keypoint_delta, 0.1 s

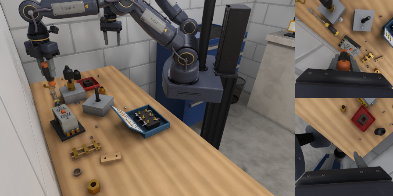R -200 348 1150, 0 100 0, -98 0 18, 62. L -382 331 708, -1 100 -1, 94 1 -35, 32. Base. Camera 1425, 0 53 85, 100 0 0

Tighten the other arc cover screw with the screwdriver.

R499500500501500500501500500 L498505500467500506538500500 B500500500
